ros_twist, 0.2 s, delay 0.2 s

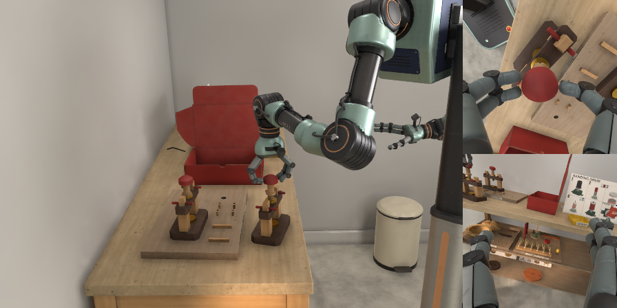R 296 -333 138, 66 75 -7, 74 -63 24, 126, tips 0 -75 146, 12 74 147, -12 74 147. L 321 335 170, -1 0 -100, 45 89 -1, 46, tips 0 32 129, 12 -31 131, -12 -31 131. Base. Camera -486 1290 727, 67 -66 -35, -71 -70 -5

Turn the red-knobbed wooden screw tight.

right_twist: {linear: {x: 0.000, y: 0.000, z: 0.000}, angular: {x: 0.00, y: 0.00, z: 0.00}}
right_gripper: {position: 0.126}
right_thumb: {thumb_x: 0.000, thumb_y: 0.000, thumb_z: 0.000}
right_index: {index_x: 0.000, index_y: 0.000, index_z: 0.000}
right_middle: {middle_x: 0.000, middle_y: 0.000, middle_z: 0.000}
left_twist: {linear: {x: -0.001, y: -0.001, z: 0.003}, angular: {x: 0.01, y: 0.00, z: 2.11}}
left_gripper: {position: 0.047}
left_thumb: {thumb_x: 0.000, thumb_y: 0.000, thumb_z: 0.000}
left_index: {index_x: 0.000, index_y: 0.000, index_z: 0.000}
left_middle: {middle_x: 0.000, middle_y: 0.000, middle_z: 0.000}
cmd_vel: {linear: {x: 0.000, y: 0.000}, angular: {z: 0.00}}
